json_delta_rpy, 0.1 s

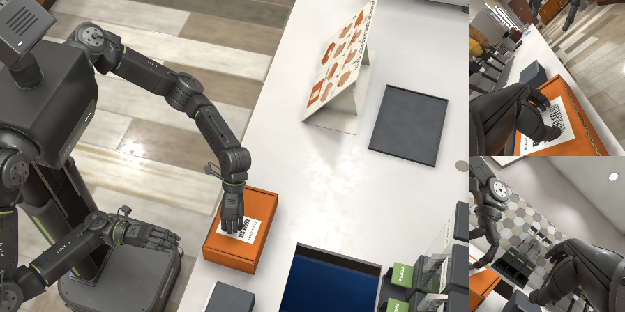R 431 -157 1071, 86 5 -52, 52 -1 86, 62, tips 12 2 104, 18 77 106, 3 76 105, -11 77 102, -23 78 91. L 539 -9 986, -1 2 -100, -20 98 2, 38, tips 13 -15 105, 18 -65 105, 3 -65 106, -11 -64 102, -23 -66 92. Base. Camera 815 -641 2323, -20 53 -83, 95 32 -3

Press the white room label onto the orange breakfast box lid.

{"left": {"position": {"x": 8.0, "y": -0.2, "z": -2.4}, "grip": 0.46, "middle": {"middle_x": 0.0, "middle_y": 1.0, "middle_z": -1.2}}}
